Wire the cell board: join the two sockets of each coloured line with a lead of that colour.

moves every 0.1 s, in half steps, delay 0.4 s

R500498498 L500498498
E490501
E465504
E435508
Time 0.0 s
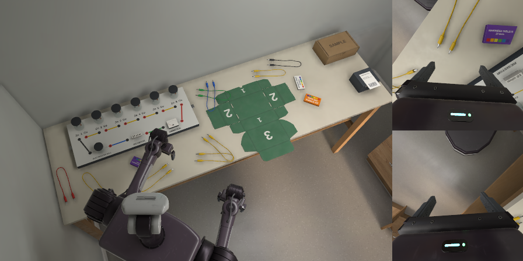C563 R539919352500600500411500545110e513869265 L453919422500600500411500545110e420867337

E415511
E415511
E436508
hold
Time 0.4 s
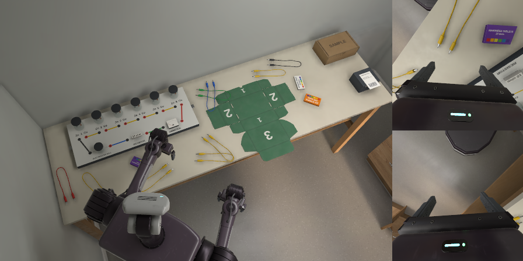C563 R539919352500600500411500545110e513869265 L453919422500600500411500545110e420867337

hold
hold
hold
hold
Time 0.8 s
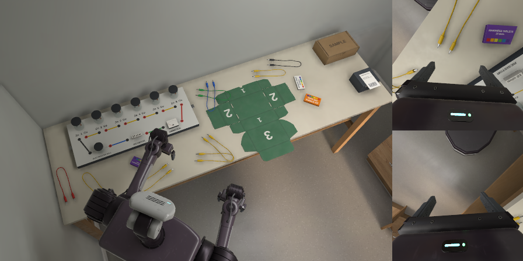C563 R539919352500600500411500545110e513869265 L453919422500600500411500545110e420867337

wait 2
R499504498 L499502498
R499514498e500516504 L499514498e502514504
R499528498e500532504 L499528498e502530504
R499540498e502540504 L499540498e502540504
R499548498e502540504 L499548498e502540504
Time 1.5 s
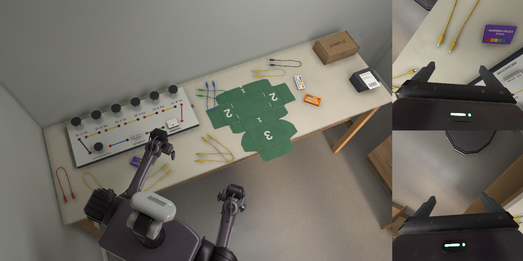C563 R539919352500600500411500545110e513869265 L453919422500600500411500545110e420867337

R501548497e501540502 L501546497e501540502
R501540497e500540504 L501540497e501540502
R499540498e500540504 L499538498e502540504
R499540498e500540504 L499538498e502540504
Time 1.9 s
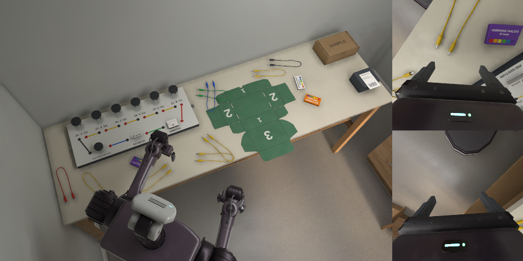C563 R539927352500600500411500545110e513877265 L453927422500600500411500545110e420875337

R499536498e502540504 L499536498e502540504
R499536498e502540504 L499536498e502540504
R499540498e502540504 L499538498e502540504
R500540500e500542504 L499556498e499540503
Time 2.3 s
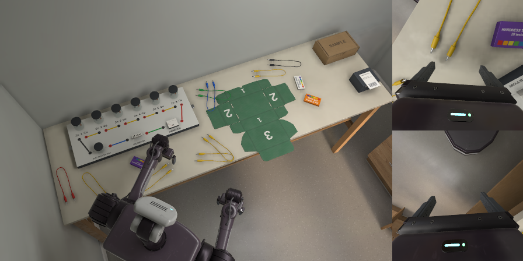C563 R539937352500600500411500545110e513886265 L453937422500600500411500545110e420884337

R500536504e499542503 L499570498e496542497
R499502507e500506500 L499506507498500501500e500506500
L500506509e498488496
hold
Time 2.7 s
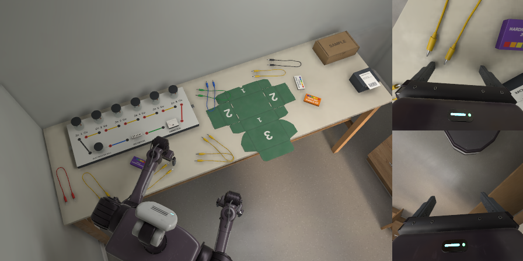C563 R539945351500600500411500545110e513895265 L453940422500600501411500545110e421892339

R498500496
hold
hold
R499494498504500498500 L498500496504500498500
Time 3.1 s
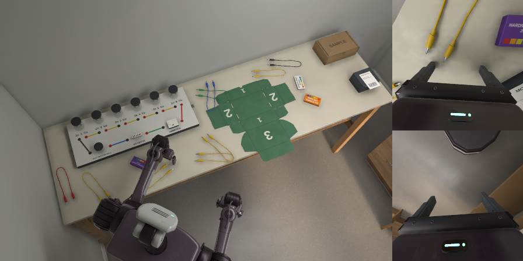C563 R539947352500600500411500545110e513895265 L453940424500600500411500545110e421893339

R499484498511500495500 L498492496511500495500
R501460497521500489500 L498464496520500490500
R500434496530500485500 L500434496530500485500
R498424496527496486500 L502422495527504486500
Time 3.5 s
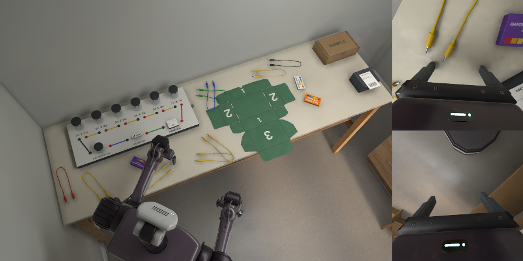C563 R539947352500600500411500545110e513895264 L453940424500600501411500545110e421893338

R501426502515488490500 L505424497517512494500
R511444521508464489500 L527444504517534503500
R521466541505434484460 L551470508522562512460
R523476551507416479460 L567480509527582518460
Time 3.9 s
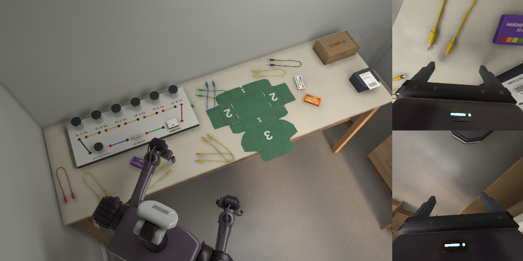C563 R539936352509598517411500545110e515894253 L453931423509598518411500545110e419895329

R527478554509408473460 L577482506531590522460
R528478555508404467500 L582482503535592525500
R529478557509404464500 L582482503536590527500
R532478558510406461500 L584482507536588531460
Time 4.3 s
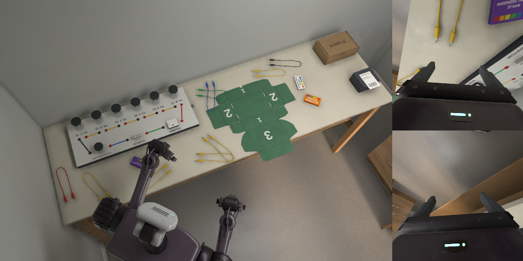C563 R542925358510595528401508510110e510895260 L461920425514595529432488573110e419895330

R530478559511408459500 L584484507538586535460
R531478561512410453460 L584482507540586538460
R530478559513412451460 L584482507540584540460
R532478555512412449460 L584482507542580544460
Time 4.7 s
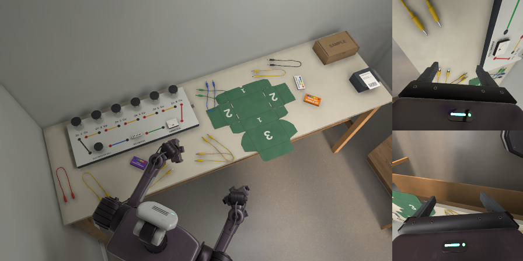C563 R549920371508591541425533443110e506895274 L480916426519589542500457590079e413893340

R531478556513414446466 L583482505543578545468
R532478558513418442500e612484504 L584482507545576549500e525428590
R531478556512420440500e610474500 L582482508546574551500
R529478557513422437500e606466500 L575482507544568552500
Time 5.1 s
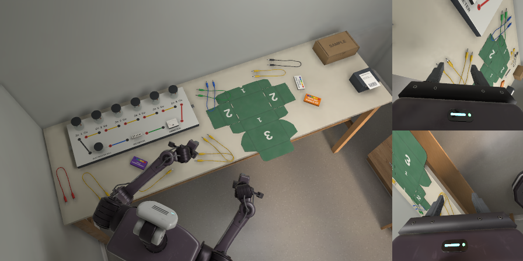C563 R555916385507584554493555416054e517894283 L499913428524581554565445552052e408882362

R529478557517424436500e596460503 L565482505541560551500
R527478554516428434500e581458506 L547486503532542537500
R524478548516434434500e568458510 L521492503516522519500
R515484535513452451500 L505496497505510506500
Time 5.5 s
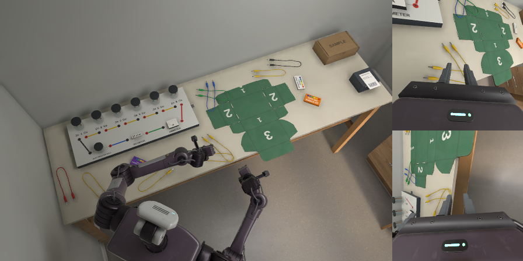C563 R563911398504576565566547441027e541889283 L517909430529570565595472488027e415866379

R507492519508474471500
R499496507503490487500 L497496499
hold
hold
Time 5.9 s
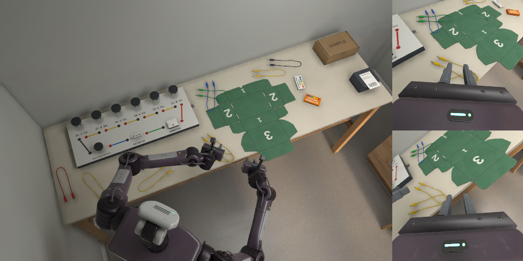C563 R569907410502566575599508490027e556881284 L526908431531565570591500459027e421858384

hold
hold
R496498497 L496498497
R494496496 L494496496
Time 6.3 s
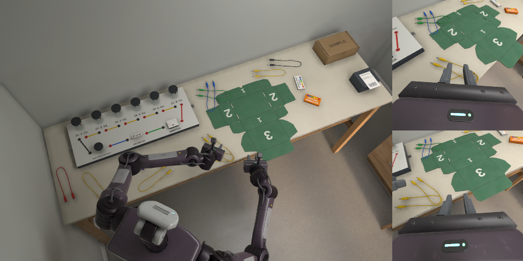C563 R570906412502565576600500498027e557880284 L526907430532564570591500459027e421858384

hold
R496498497
hold
hold
R499498498502498499500 B501500501
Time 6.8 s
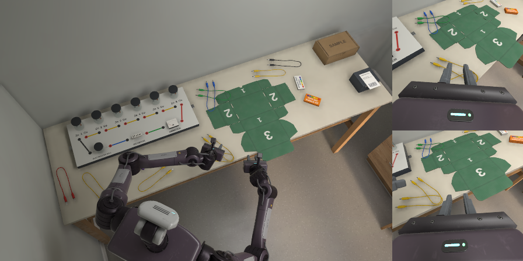C563 R569906412502565576600500498027e557880284 L526907430532564570591500459027e420858384

B505497504
R497498499500500500500 B512493510
B521490516
B529487522
B535483526
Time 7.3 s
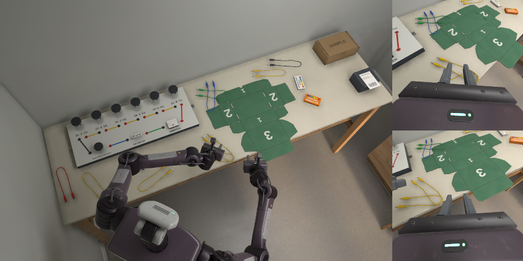C563 R569906412501564577600499499027e558880285 L525907431531564570591500459027e421858385

B539481530
B542480532
B544479534
B545479534
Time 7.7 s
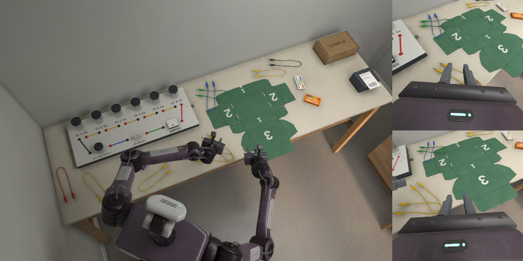C563 R571906428496564577600500505027e568880300 L526907444527564572594500465027e425858390

B544480533
B541481531
B537482529
R497496495 B532484525
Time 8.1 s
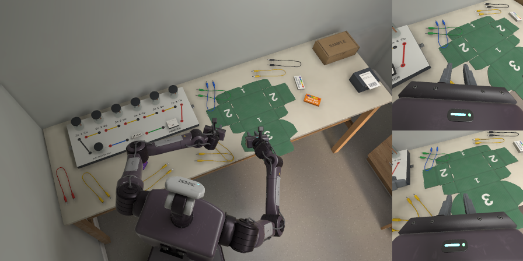C563 R571906453488564576599500516027e582880325 L526907463519564574597500475027e430858400

B526487520
B518491514
B511495509
B505497504
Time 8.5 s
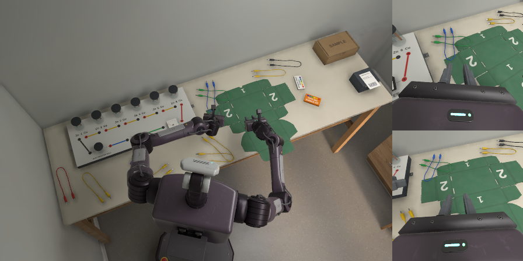C563 R570907475481564574597500524027e592880347 L524907481512564575599500484027e433858409

B506495505
B513488512
B522479521
B530472528
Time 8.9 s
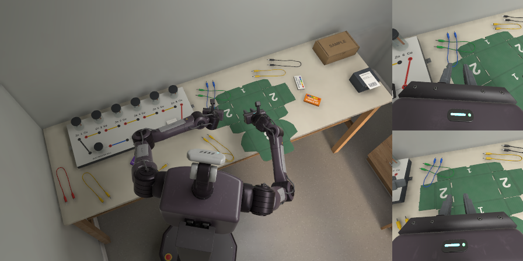C563 R569906482479564574596500528027e595880355 L522907487510564576599500487027e434858412

B537467533
B542463537
B544462539
B543463539
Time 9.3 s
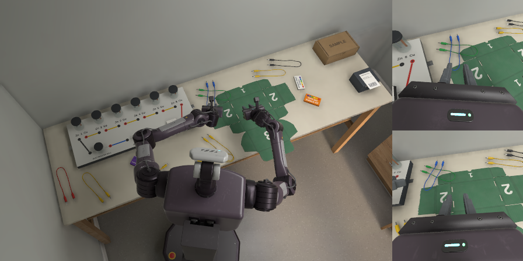C563 R568906490476564573595499532027e599880364 L521907493507564576600499492027e437858414

B541464538
B538467535
B533471530
B526477524
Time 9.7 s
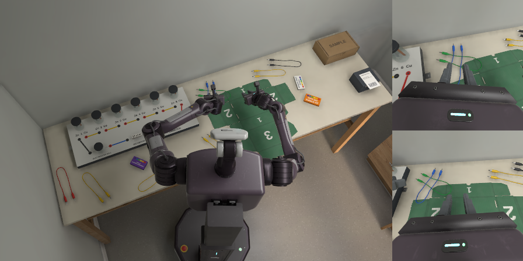C563 R568907517466564569590500544027e615880397 L521907514496564576600500505027e448858424

B517484517
B509492509
hold
hold
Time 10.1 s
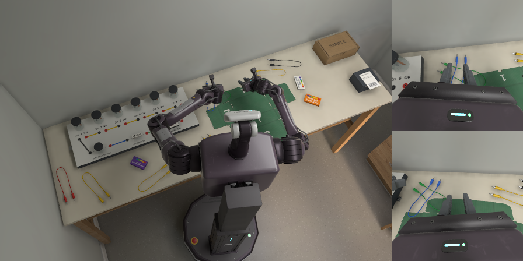C563 R564907535460564565585500552027e623880421 L518907528489565576599500514027e453858431

hold
hold
hold
hold
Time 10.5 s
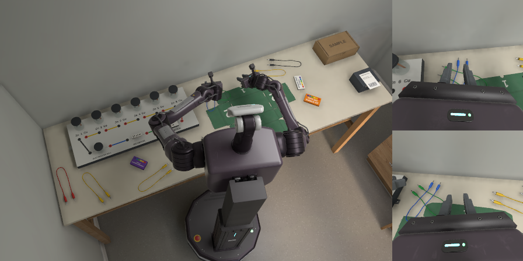C563 R563906537459564565584500554027e624880424 L516907529488564576599500516027e453858432

hold
hold
hold
hold
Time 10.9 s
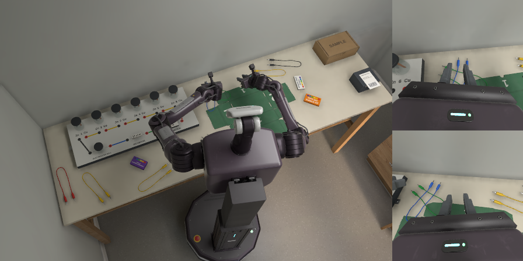C563 R563907538459564565584500554027e624880424 L517907530488564575599500516027e454858433

L500504498500502500500
L500512498
L500526498
L502544496
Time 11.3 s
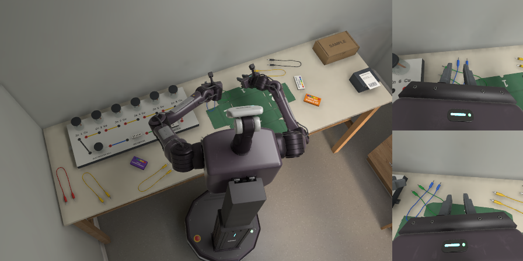C563 R563906537459564565584500554027e624880424 L517907529488564576599500516027e454858433

L503558494
L503564494
L503556494
L502540496
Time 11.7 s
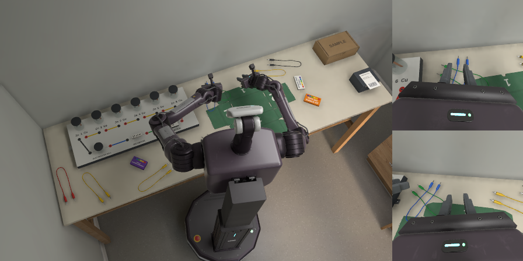C563 R563906538459564565584500554027e624880424 L517913529488564576599500515027e455858433

L500522496
L500508496
hold
hold
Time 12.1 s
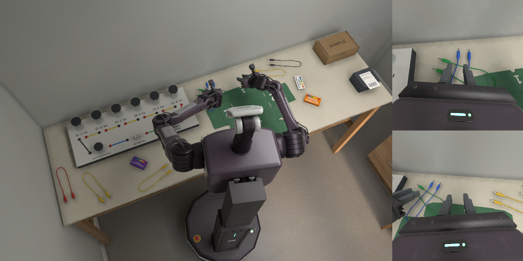C563 R563906538459564565584500554027e624880424 L518926529488564576599500515027e458860434

L498500502
L499504510
L497512524
L494522538
L492530549
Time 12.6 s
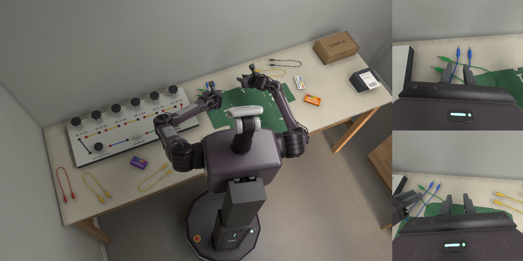C563 R563906538459564565584500554027e624880424 L518927529489564576599500515027e458860434

L490532553
L490530547
L494524538
L495514522
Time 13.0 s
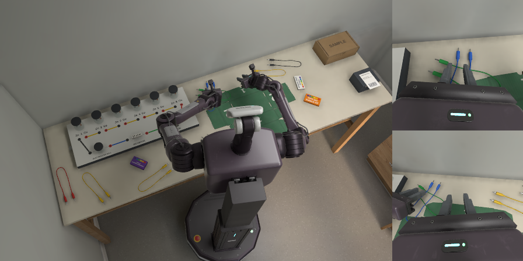C563 R563906538459564565584500554027e624880424 L517931536488564576599500515027e466860436

L495504507
L496500500
hold
hold
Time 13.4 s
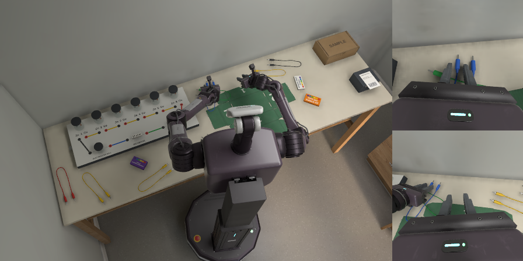C563 R563906538459564565584500554027e624880424 L516938546488564576599500515027e475860438

L498500498500500500473
hold
hold
hold
